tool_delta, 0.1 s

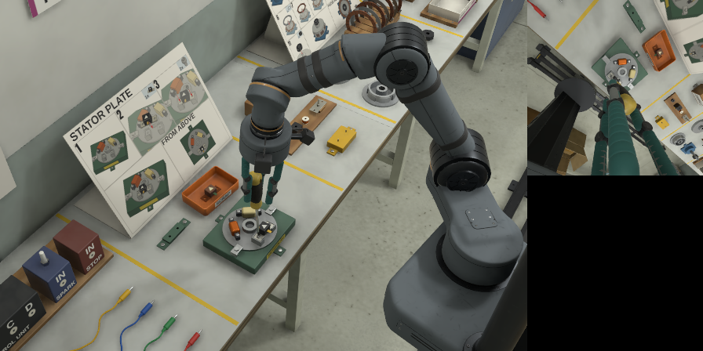R -3 1064 933, -7 100 4, -83 -8 55, 37. Base. Camera 1274, 0 73 68, 100 -1 0

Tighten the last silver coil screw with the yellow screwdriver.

R499499501500504449485 B500500500
